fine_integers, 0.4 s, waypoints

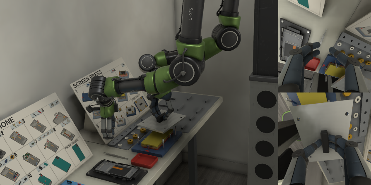R 335 0 903, 5 -2 -100, 98 -18 5, 13, tips 0 -14 145, 12 16 147, -12 16 147. L 466 207 893, 0 0 -100, 31 -95 0, 23, tips 0 21 146, 12 -20 147, -12 -20 147. Base. Camera -354 1346 1599, 47 -80 -36, -87 -48 -8
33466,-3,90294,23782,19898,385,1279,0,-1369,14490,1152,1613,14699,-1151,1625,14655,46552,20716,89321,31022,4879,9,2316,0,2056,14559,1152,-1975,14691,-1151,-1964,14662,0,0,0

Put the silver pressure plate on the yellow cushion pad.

33361,5728,89578,22122,22277,-36,40,0,5,13903,1151,499,14290,-1151,513,14274,46540,20774,89310,31011,4877,10,2330,0,1980,14552,1152,-1949,14684,-1151,-1976,14657,-16,0,0
